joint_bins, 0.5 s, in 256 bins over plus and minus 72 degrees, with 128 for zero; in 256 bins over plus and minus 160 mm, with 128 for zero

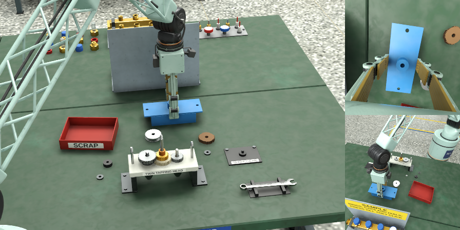R joints 72 56 78 0 45 56, 322 -884 53, 0 0 -100, -79 61 0, 83. Torso joints 156. Base. Camera -879 233 1137, 60 -56 -57, -69 -72 -3

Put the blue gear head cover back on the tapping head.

128 126 128 128 129 128 106 128 128 128 128
